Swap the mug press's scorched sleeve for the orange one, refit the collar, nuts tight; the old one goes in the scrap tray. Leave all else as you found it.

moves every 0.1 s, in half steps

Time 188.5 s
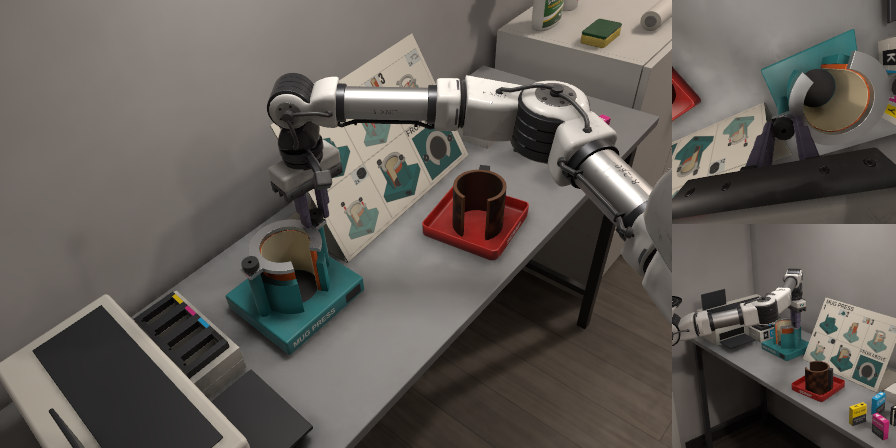C542 R473668436500600500414500449026e562617419

R500500500502624499500
R498500501500622500500
R498500501501622502500e498502501
R498500501503622501500
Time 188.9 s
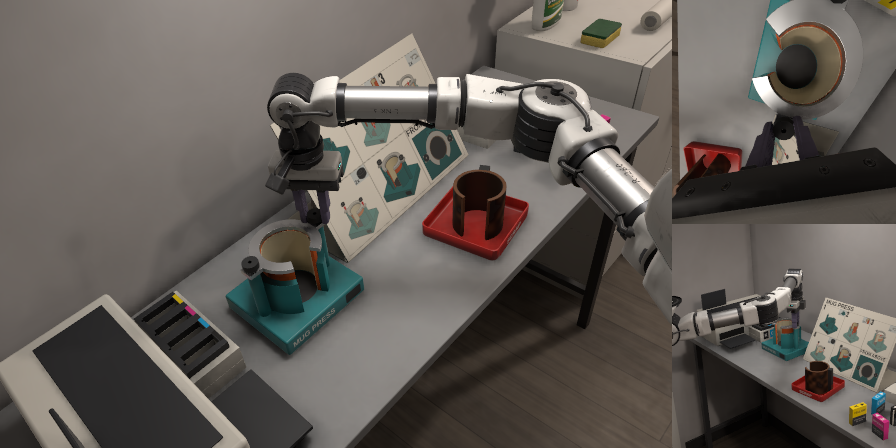C542 R474669436500600500405500531026e562617419

R498500501503624501500
R498500501503624501500
R497500499501622502500
R497500502503622501500
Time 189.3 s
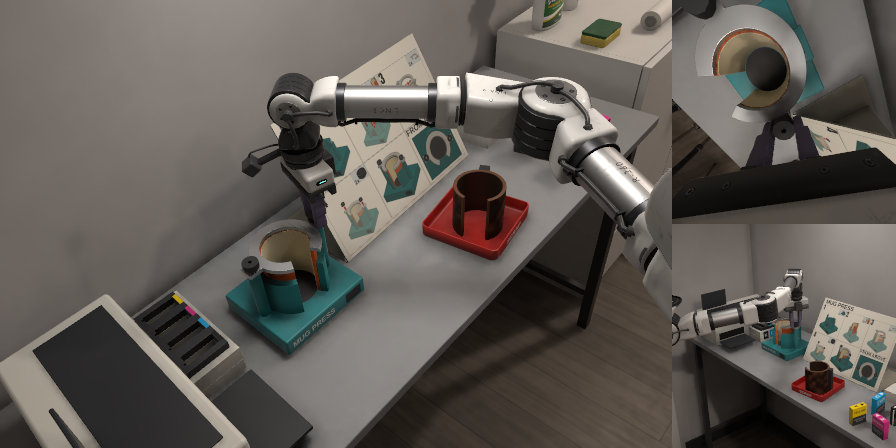C542 R474669436500600499461501592026e562616419

R497500502503622501500
R497500502503622501500
R497500502504622502500
R497500502504624502500
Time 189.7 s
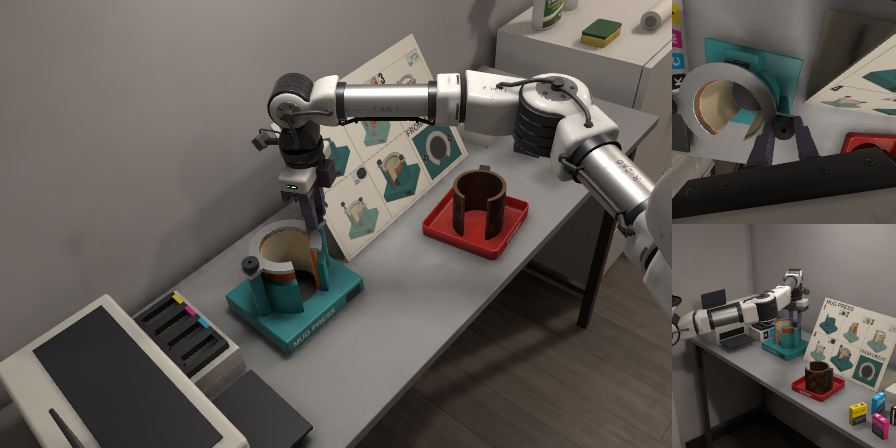C542 R474669436500600499544501590026e562615418

R497500502503624501500
R498500504503622501500
R498500504504622500500
R498500504503622498500
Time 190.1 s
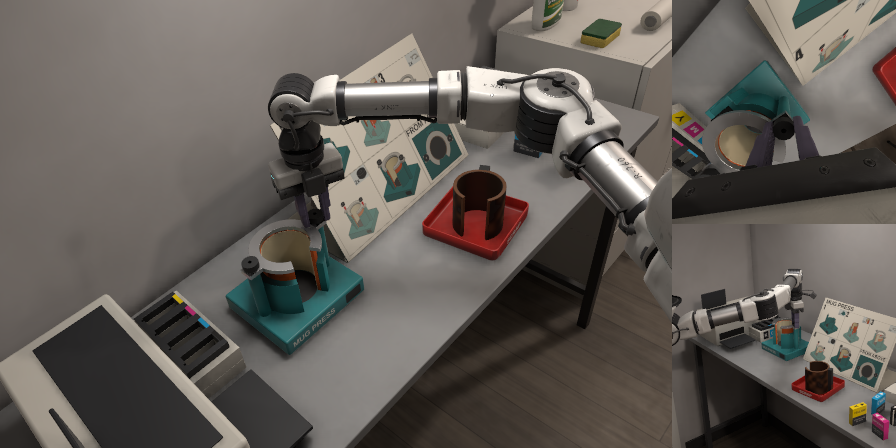C542 R474669436500600499596500526026e563613418

R498500504502624499500e496494498
R498500504502626499500
R498500504502626499500
R498502501503626501500
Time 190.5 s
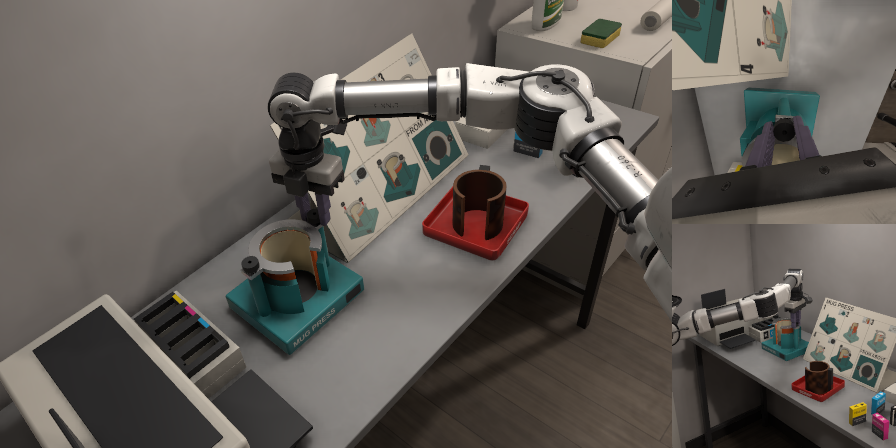C542 R474669437500600500583500445026e562612418

R497502499503624501500
R497502499501618502500
R497500502500580500500
R498502504500536500500
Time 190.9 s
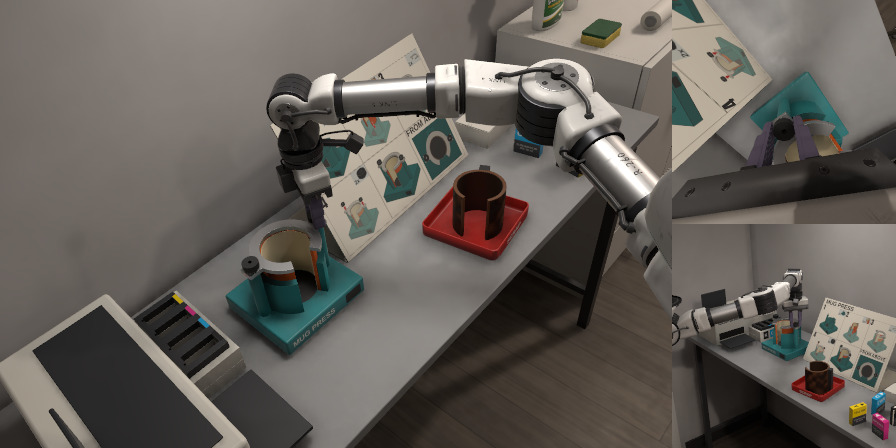C542 R474669436501600500533500406026e562609417

hold
hold
R497500502501502502514
hold
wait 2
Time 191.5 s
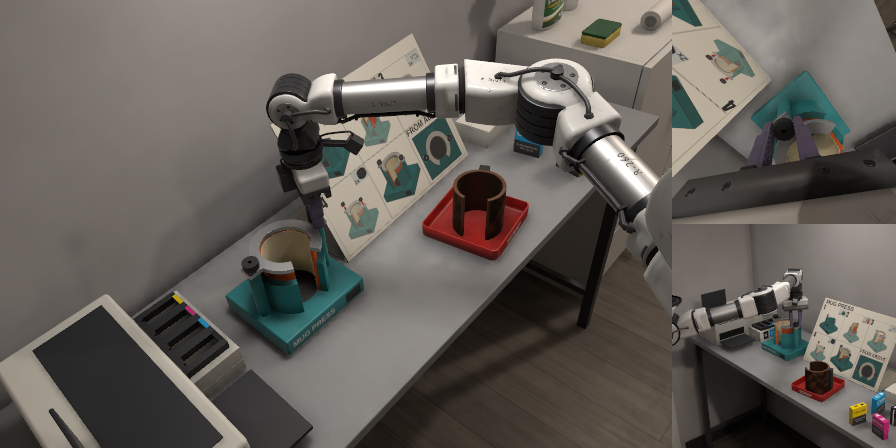C542 R473669436500600500532500405034e562609417

hold
hold
R502498499
R502480499
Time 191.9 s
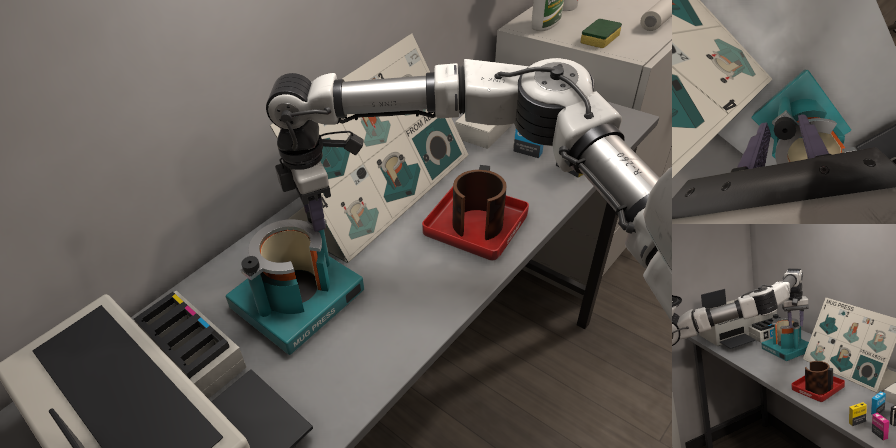C542 R473668436500600500531500405040e562609417

R503460498501496502500
R511442491506478506500e525476503
R521438481511456510540
R532448472518436512500
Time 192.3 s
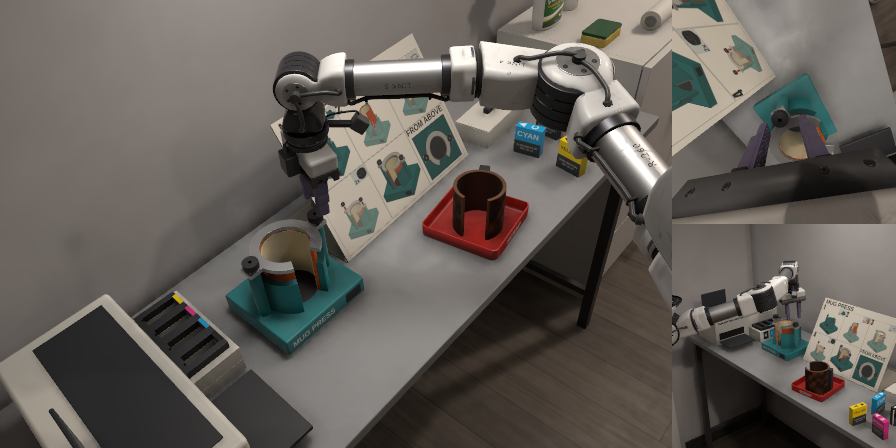C542 R476657434495600505549507413040e567605418

R538464466522424512500
R540476462526418511500
R538478463530418509500
R540480462535420506500
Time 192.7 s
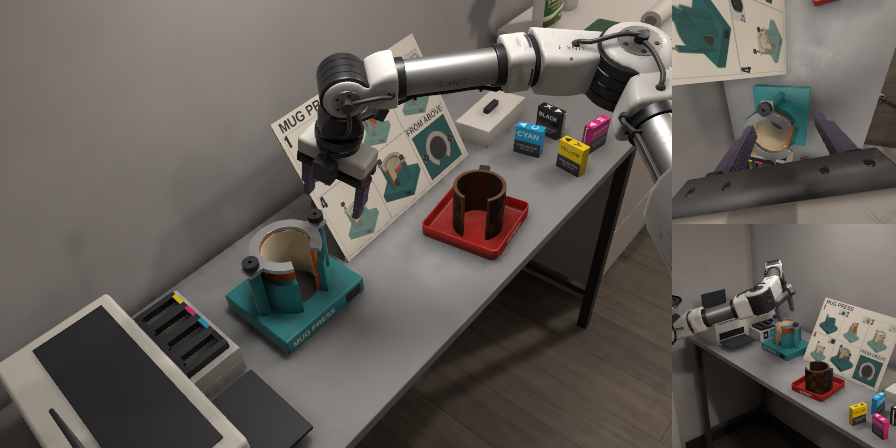C542 R484652427480596519586526457080e585600419

R540478462537422502500
R540478462539422498500
R541476464541424497500e572492489
R539478465543428496500
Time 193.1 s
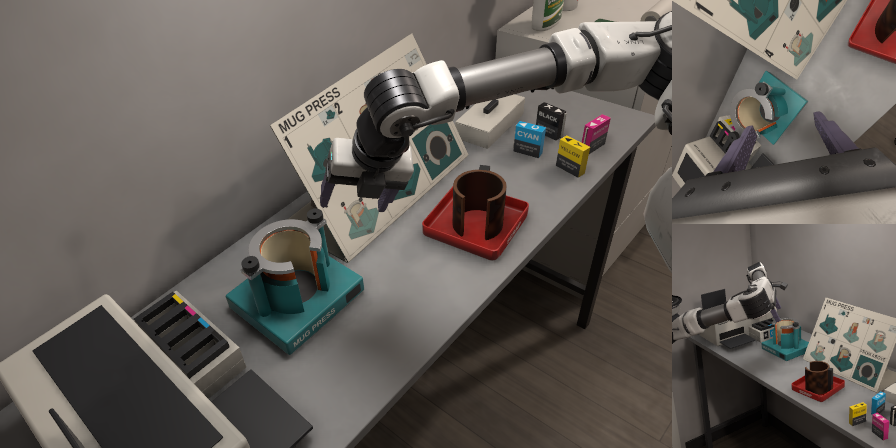C542 R492647419466589532594530516080e600597417

R536480467542434495500
R528484473534448494500
R519488481526466495500
R511494491512482497500
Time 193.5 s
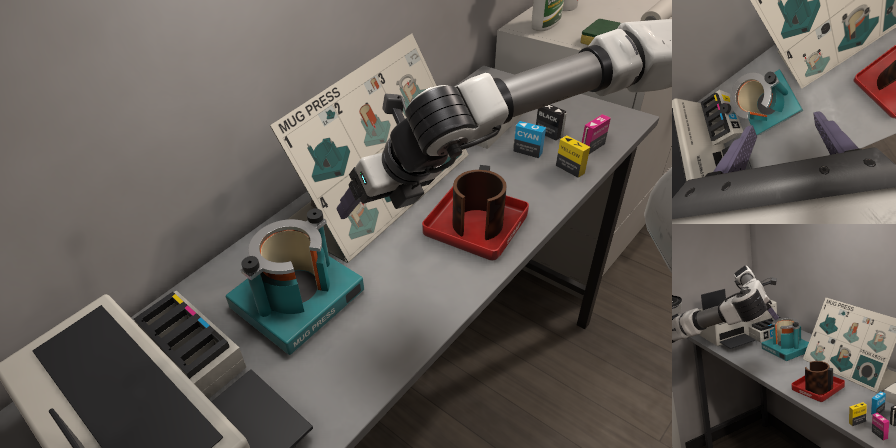C542 R498644414458582539584519551080e610595414

hold
hold
hold
hold
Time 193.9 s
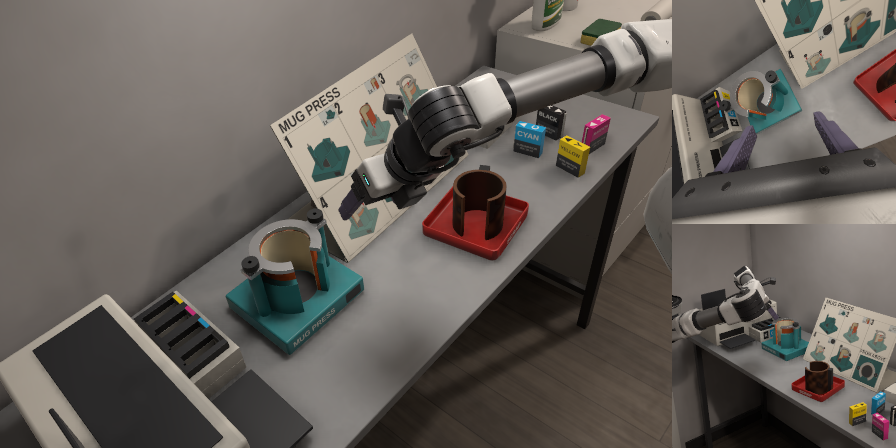C542 R498644414458582538583519552080e611595414

hold
hold
hold
hold
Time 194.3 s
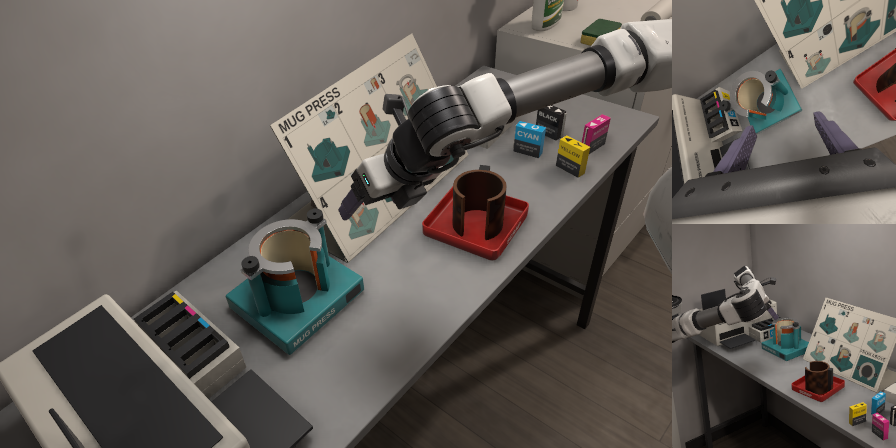C542 R498644414458582538583519552080e611595414

done
